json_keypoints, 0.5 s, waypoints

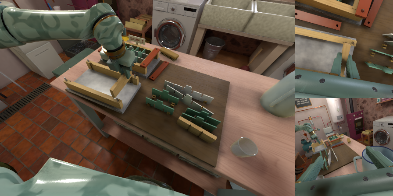R 422 -484 275, 58 80 -13, 81 -59 0, 110. L 495 186 121, 21 -4 -98, -20 -98 0, 13. Base. Camera 155 16 460, 58 13 -81, 22 -97 0
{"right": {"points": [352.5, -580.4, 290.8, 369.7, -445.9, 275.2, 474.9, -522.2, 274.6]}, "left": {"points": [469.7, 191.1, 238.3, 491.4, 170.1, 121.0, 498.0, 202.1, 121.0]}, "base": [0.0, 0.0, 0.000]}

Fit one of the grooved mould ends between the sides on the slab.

{"right": {"points": [352.4, -580.5, 290.9, 369.6, -446.0, 275.3, 474.8, -522.3, 274.7]}, "left": {"points": [470.9, 192.2, 231.7, 493.0, 177.2, 114.3, 497.0, 196.8, 114.3]}}
